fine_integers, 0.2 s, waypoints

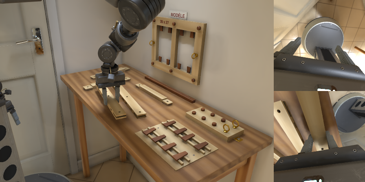R 178 -412 845, 0 0 -100, -68 74 0, 40. L 140 172 639, 11 -15 -98, 0 -99 15, 110. Base. Camera -589 -812 1270, 86 32 -41, 35 -94 0
17755,-41156,84470,-11407,29265,14,3962,13960,17232,63921,29908,83,1630,11000,0,0,0

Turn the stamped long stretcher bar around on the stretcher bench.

18660,-38958,85572,1437,31380,10,0,13925,17239,63938,29891,85,1807,11000,-3,0,8
